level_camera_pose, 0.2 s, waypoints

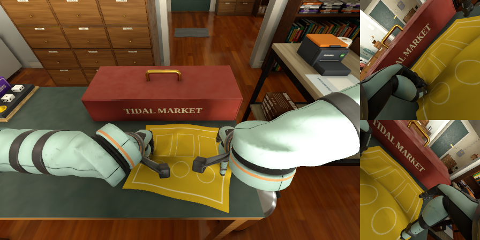R 102 359 209, 0 100 1, 10 -1 100, 79, tips 12 -7 104, 17 83 106, 4 86 105. L -85 390 223, 1 100 2, -5 2 -100, 0, tips 13 -36 103, 19 -45 105, 4 -44 104. Base. Head 0 28. Camera 402, 0 75 67, 100 0 0
R526590302500600501510499600079t500500500i500500500m500500500 L479597306501600502495502400000t500500500i500500500m500500500 B500500500 E500500

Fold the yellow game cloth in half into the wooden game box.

R525590302500600501510499600081t500499500i500503498m500501500 L479598306t504473484i497519490m501508496
